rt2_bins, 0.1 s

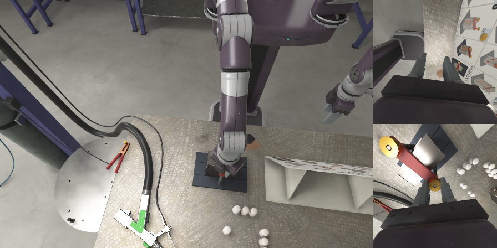R 583 -124 175, -1 0 -100, 57 82 0, 29. L 335 244 215, -1 0 -100, 99 -14 -1, 43. Base. Camera 878 -188 953, -51 -10 -85, -14 99 -3

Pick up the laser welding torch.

0 128 128 128 128 128 88 255 128 128 128 128 128 128 138 128 128 128
